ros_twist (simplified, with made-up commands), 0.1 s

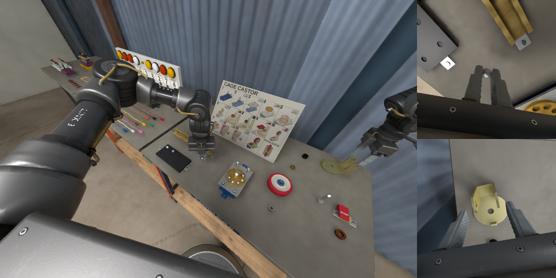R 636 -534 109, 0 0 -100, -99 15 0, 60. L 509 140 61, 0 0 -100, 25 -97 0, 15. Base. Camera 129 19 595, 68 16 -72, 23 -97 0

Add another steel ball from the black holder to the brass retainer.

right_twist: {linear: {x: 0.000, y: 0.000, z: 0.000}, angular: {x: 0.00, y: 0.00, z: 0.00}}
right_gripper: {position: 0.060}
left_twist: {linear: {x: -0.026, y: -0.223, z: 0.022}, angular: {x: -0.05, y: 0.05, z: 0.11}}
left_gripper: {position: 0.012}
cmd_vel: {linear: {x: 0.000, y: 0.000}, angular: {z: 0.00}}
